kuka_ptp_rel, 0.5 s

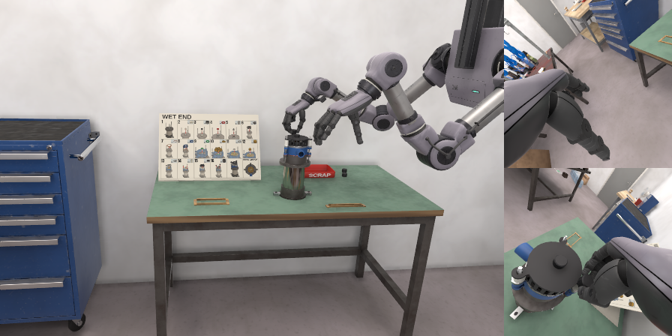R joints 26 28 94 36 -83 -10, 587 -408 288, 0 0 -100, 97 24 0, 19, tips 15 30 124, 22 64 125, 5 65 125, -11 40 61, -27 38 55. L joints 39 3 105 3 -108 1, 589 285 412, 0 0 -100, -100 0 0, 96, tips 15 12 123, 26 -105 124, 5 -106 125, -16 -106 122, -40 -102 103. Torso joints 518. Base. Camera 901 1314 653, -7 -95 -30, -100 6 4

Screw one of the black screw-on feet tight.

R: PTP_REL {A1 3.45, A2 -16.01, A3 -5.52, A4 -45.88, A5 -7.11, A6 43.49}
R: GRIP(4.7)
R: SET_thumb({thumb_x 0.4, thumb_y 1.0, thumb_z 0.1})
R: SET_index({index_x 0.0, index_y -1.0, index_z 0.3})
R: SET_middle({middle_x 0.0, middle_y -1.5, middle_z -0.6})
R: SET_ring({ring_x -0.1, ring_y 1.1, ring_z -2.7})
R: SET_little({little_x -0.2, little_y 1.8, little_z -3.4})
L: PTP_REL {A1 -0.07, A2 -0.06, A3 0.08, A4 -0.05, A5 -0.03, A6 0.00}
